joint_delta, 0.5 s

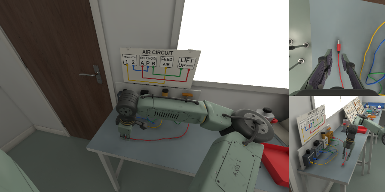R joints 24 100 -72 135 98 -86 5, 476 286 65, 12 23 -97, 93 30 19, 26. Torso joints 568. Base. Camera 233 44 517, 72 41 -55, 50 -87 0

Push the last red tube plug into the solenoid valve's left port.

R428488410387541474462500 B500500500
